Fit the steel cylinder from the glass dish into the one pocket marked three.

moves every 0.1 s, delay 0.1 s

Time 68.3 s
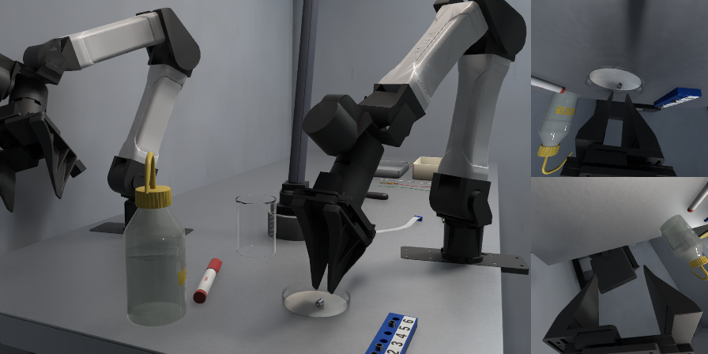C511 R414544436516567427598479502075 L518564407456570444579500439020

L499506501492500507500
L500503501495500505500
hold
hold
hold
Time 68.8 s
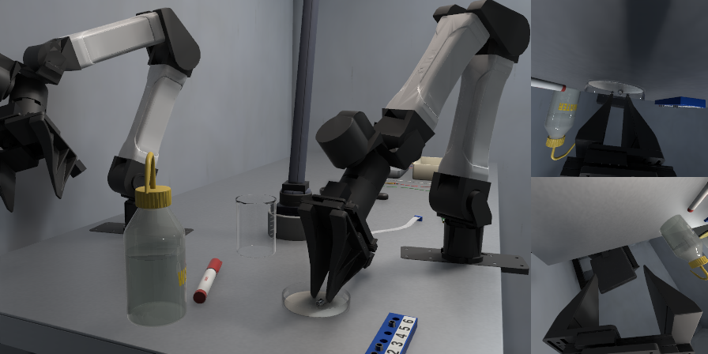C511 R414544436516567427598479502075 L518566407450559437579502439020

L501502500
L501504500
L500504500
hold
L500501500500501499500
hold
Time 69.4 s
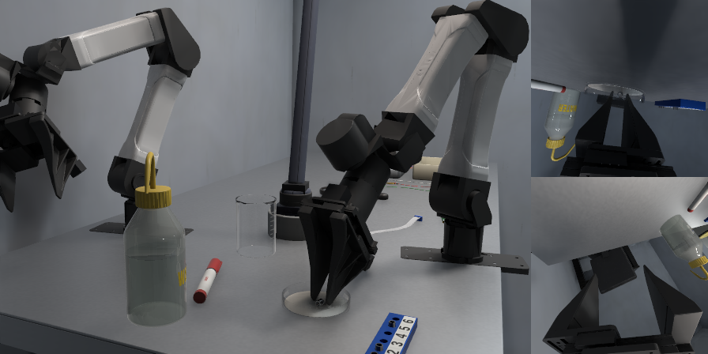C511 R414544436516567427598479502075 L518567407450559437579502439020

hold
L500501500500500500497
hold
L501501500500500499497
L501501500500500499500
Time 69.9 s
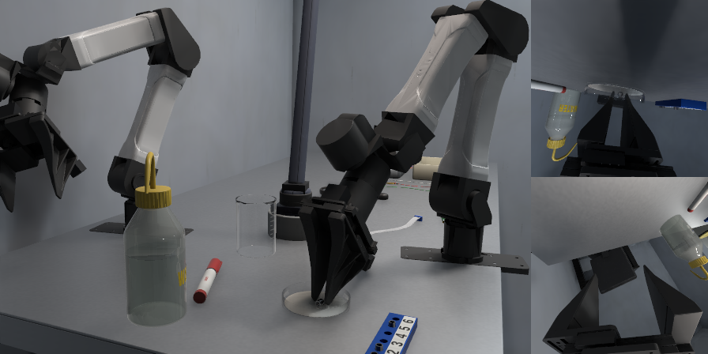C511 R414544436516567427598479502075 L518567407450559437579501438017

L501501500500500500497
hold
L500501500500500499497
L501501500
L501501500500500499497
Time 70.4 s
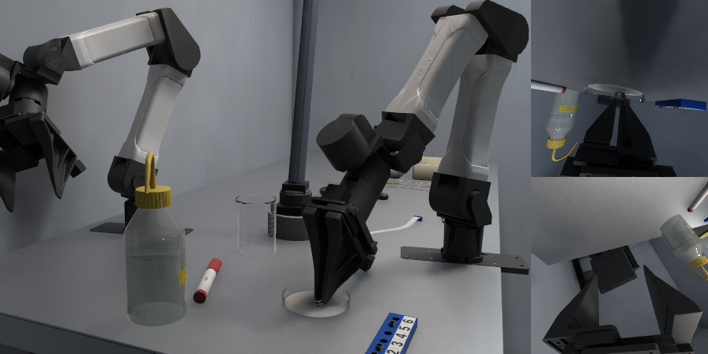C511 R414544436516567427598479502075 L518567407449559437579501438008

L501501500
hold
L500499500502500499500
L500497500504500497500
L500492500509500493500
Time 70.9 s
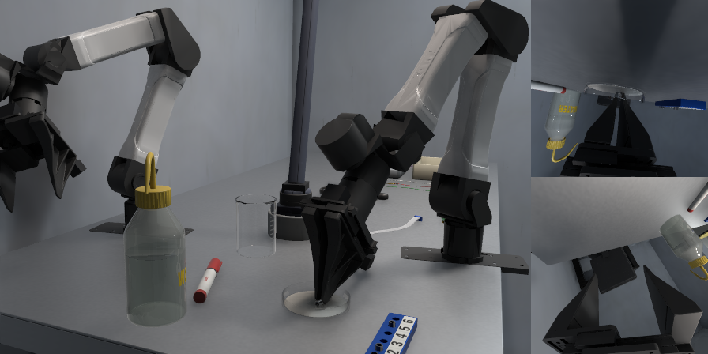C511 R414544436516567427598479502075 L518567407450561438579501438007

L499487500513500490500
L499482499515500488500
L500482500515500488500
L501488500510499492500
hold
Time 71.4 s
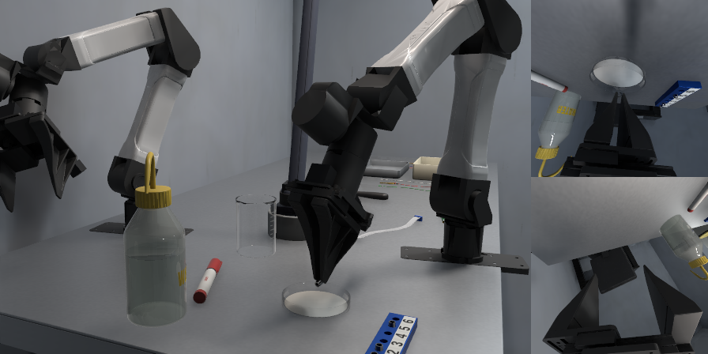C511 R414544436516567427598479502075 L518560407462580453579501438008

hold
hold
L502496496506494500500
L504493493513489500500
L507489488518483501500
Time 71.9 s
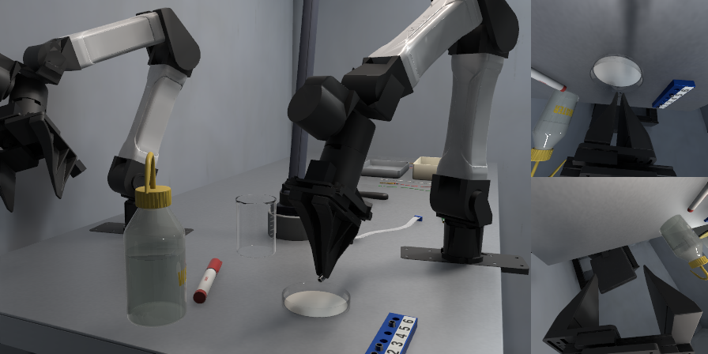C511 R414544436516567427598479502075 L519559406467585458583505444007

L510488486521480501500
L512489483522478501500
L512490482522477501500
L513492480522476501500
L513493479522476501500
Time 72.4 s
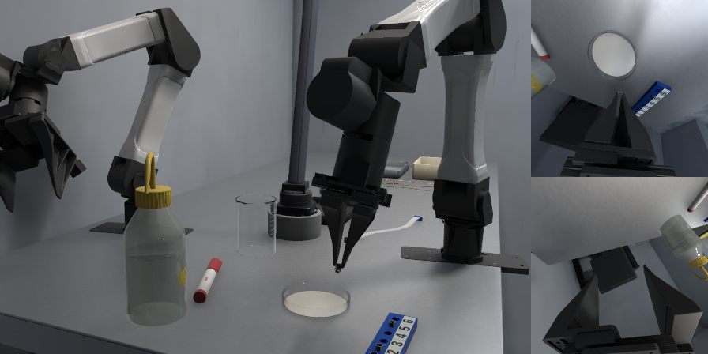C511 R414544436516567427598479502075 L524554399476594478595519477007

L513495478521475502500
L512497479521475502500
L511499481521475502500
L510501481521475502500
L511503482520475502500
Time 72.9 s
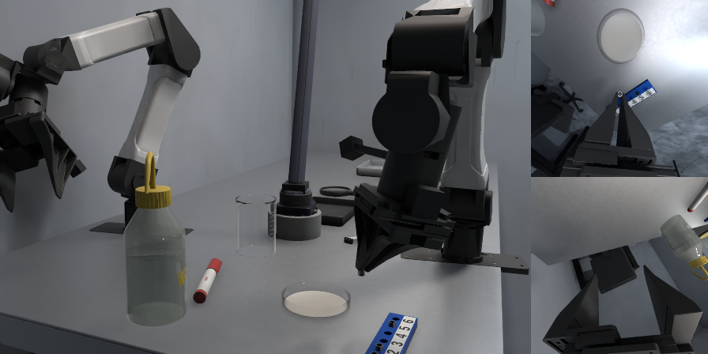C511 R414544436516567427598479502075 L530553387476597505593521530007

L510504482520475502500
L508505484520475502500
L506506485520475503500
L505507488518477503500
L504506490516480502500
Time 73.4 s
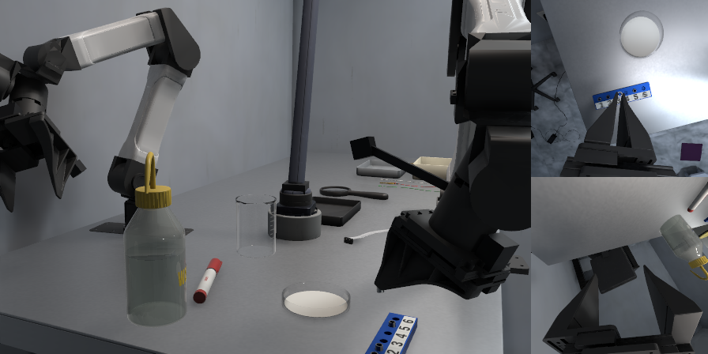C511 R414544436516567427598479502075 L534555380467591524572508569007

L503504493511486501500
L502503495507491501500
L501502498504495501500
hold
hold
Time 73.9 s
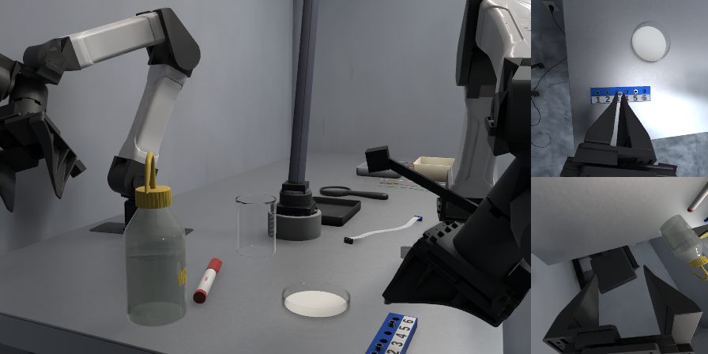C511 R414544436516567427598479502075 L535557378462588529561500579007

hold
L500504500
L500507499
L500511500
L499514500500500499500
L500516500
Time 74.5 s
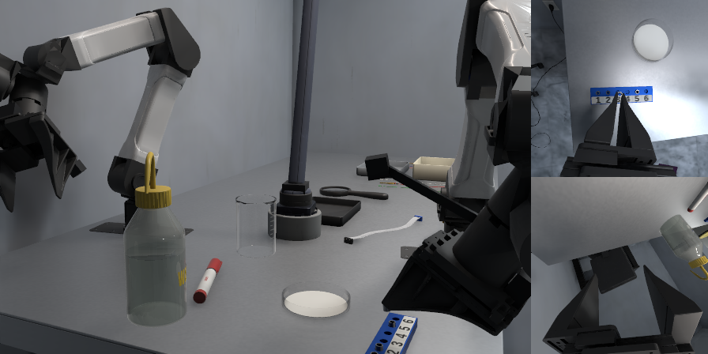C511 R414544436516567427598479502075 L534560378462588529561500579007

L500517499
L500516501
L500514501
L500510501
L500506500
